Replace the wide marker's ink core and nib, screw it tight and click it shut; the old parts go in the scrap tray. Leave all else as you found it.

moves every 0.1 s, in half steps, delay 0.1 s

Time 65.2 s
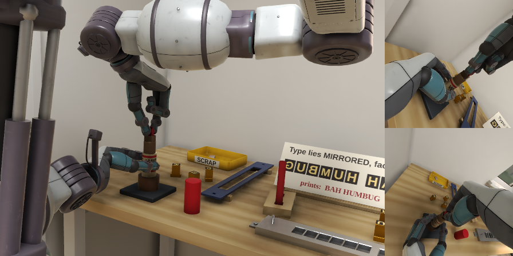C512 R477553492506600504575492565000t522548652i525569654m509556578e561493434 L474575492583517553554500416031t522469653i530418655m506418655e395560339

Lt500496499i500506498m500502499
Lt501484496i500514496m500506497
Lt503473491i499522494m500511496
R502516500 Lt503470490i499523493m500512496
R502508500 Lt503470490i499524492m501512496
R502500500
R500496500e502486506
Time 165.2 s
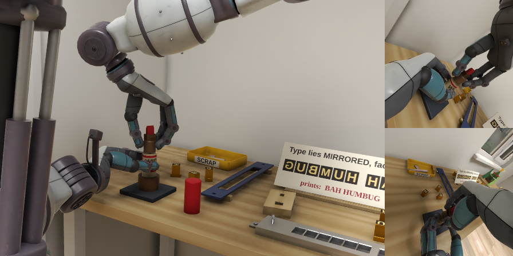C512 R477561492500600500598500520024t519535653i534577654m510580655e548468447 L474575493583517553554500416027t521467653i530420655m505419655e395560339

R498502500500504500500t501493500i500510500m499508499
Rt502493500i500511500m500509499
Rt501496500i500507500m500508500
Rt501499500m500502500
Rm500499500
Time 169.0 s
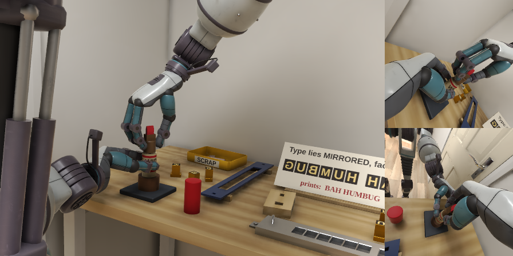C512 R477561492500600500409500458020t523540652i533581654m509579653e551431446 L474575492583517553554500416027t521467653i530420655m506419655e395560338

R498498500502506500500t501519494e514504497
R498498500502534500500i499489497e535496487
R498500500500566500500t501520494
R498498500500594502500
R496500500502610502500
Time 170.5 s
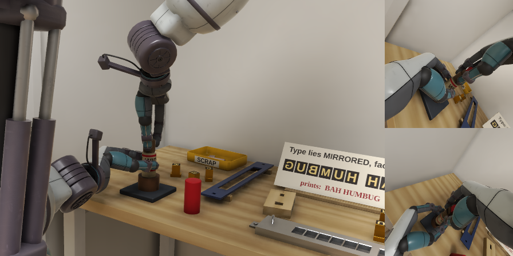C512 R477561492499600500529501596019t520539652i533578654m508578653e553434446 L474575493583517553554500416027t522466653i530419656m506419655e395560339

R496502502500590498500e483606515
R496502502500586498500t503511497i499495499m500496499e483618509
R496502502500586498500t500499500i500499500m500499500e480614504
R498502500500584498500i500500499m500500499
R496502502500574500500t500499500i500501500m500501500e470582502
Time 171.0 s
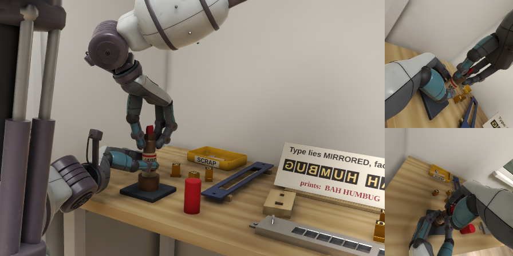C512 R477561492499600500584500553021t520538652i533579654m508578654e551456448 L474575493583517553554500416027t522466653i530419656m506419655e395560339

R494504500498560500500e483592493
R498504500498538500500t501499500i500501500m500500499e491576491
R500504500t501495500i500505500m500503500
Rt501492500i500509500m500507500
Rt501493501i500507501m501508501
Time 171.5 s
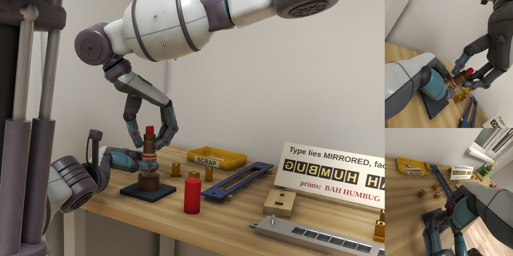C512 R476561493500600500599500512026t520535652i533582654m508582653e547473447 L474575493583517553554500416027t521466653i530419656m506419655e395560339

hold
Rm500501500
R500500500500490500500t500499500m500499500e506506496
R500500500500460500500e523492494
R502500500500426500500
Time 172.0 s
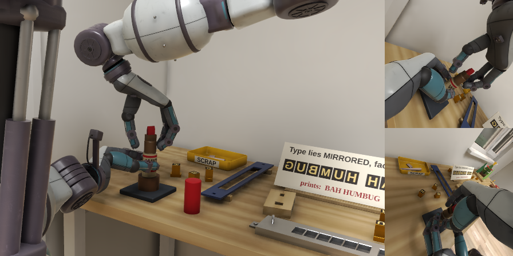C512 R476561493500600500599500515040t521528653i533589655m509589654e547474447 L475575493583517553554500416027t521467653i530420655m506419655e395560339

R502500500500400500500e566454483
R502500498500386500500
R502500498502380502500e589432469
R502496500502378502500e589422463
R502496498500380502500e586428456
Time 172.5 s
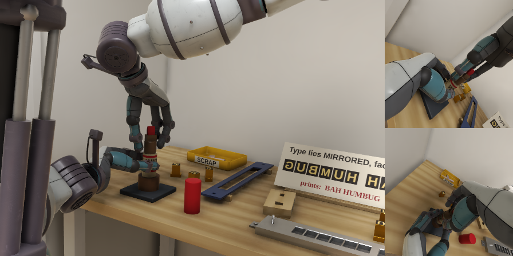C512 R476562493501600500553500585040t521528653i533589655m509588654e563462442 L475575493583517553554500416027t521467653i530420655m506419655e395560339

R502498498500384502500e573432458
R504498498500392504500e553430468
R504498498498398504500i501499500
R502498500498406504500t500504500i501495500m500497500e486406501
R500496504500414504500t500507500i500492500m500493500
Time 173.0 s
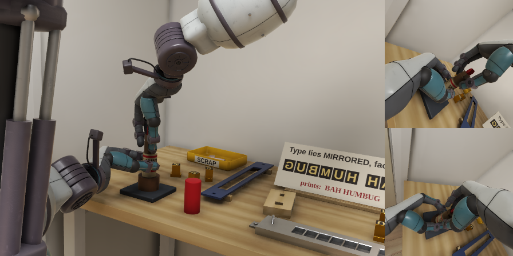C512 R476562492502600500457501590040t521528653i533588655m509588654e576442435 L475575493583517553554500416027t521467653i530420655m506419655e395560339

R500496504500418504500t500510500i500490500m500490500
R500498502498430502500t500499500m500490500
R502496504498448502500i500495500m500495500
R502498504498462500500t500503499i500498499m500500499e432462519
R504498502498478500500t501513497i499495498m500498498
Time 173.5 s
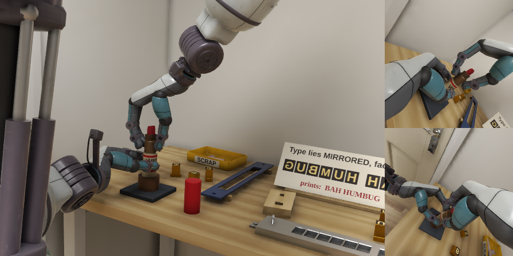C512 R476561492500600501410500545027t522530654i534577655m509577654e556418441 L475575493583517553554500416027t521467653i530420655m506419654e395560339

Rt501522495i499492497m499494497
Rt502527492i498489496m499491496
R498498502500504500500i498488496
R496500502500532500500i498487496m500491497
R496500502500566500500
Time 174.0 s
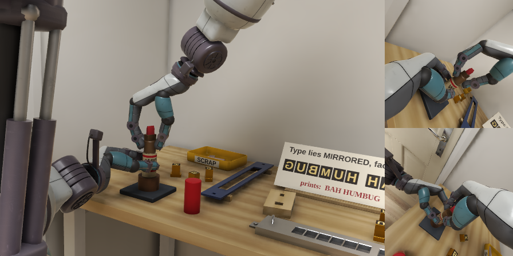C512 R477562492500600500407500536020t522536653i534576654m508576653e552416442 L474575493583517553554500416027t521467653i530420656m506419655e395560339

R500500500500584500500e615590465 Li499520493m500509497
R502500498500586500500e603610466
R500500502502590500500e574612476
R498500502502596500500e535604491
R496500502502600500500e497588508
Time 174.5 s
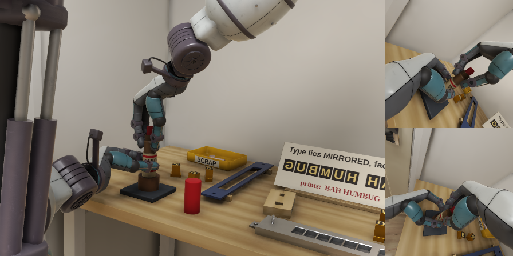C512 R477561492500600499451501587019t521535653i534574654m509576653e574436436 L475575493583517553554500416027t521466653i529419655m505419655e395560339

R496500502502608500500e462578525
R496502500502616498500e435574539
R494502500500620498500e419574542
R494502500500622498500t505521494i498491497m499492497e411576539
R494502500498622498500t502509498i499496499m500496499
